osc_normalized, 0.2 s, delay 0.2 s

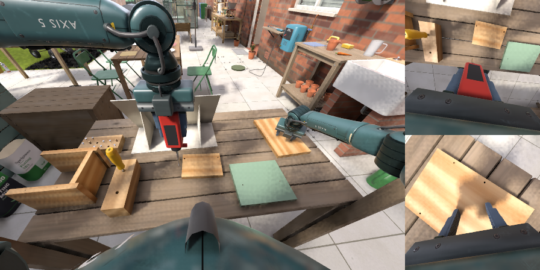R 643 -419 33, 37 -24 -90, -55 -83 0, 58. L 376 75 307, -1 -1 -100, 1 -100 1, 42. Base. Head 0 44. Camera 108 4 552, 72 0 -69, 0 -100 0

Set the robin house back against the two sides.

[-0.134, -0.021, -0.003, -0.002, -0.001, -0.024, -0.08, 0.000, 0.000, 0.000, 0.000, 0.000, 0.000, 0.42, 0.000, 0.000, 0.000, 0.000, 0.000]
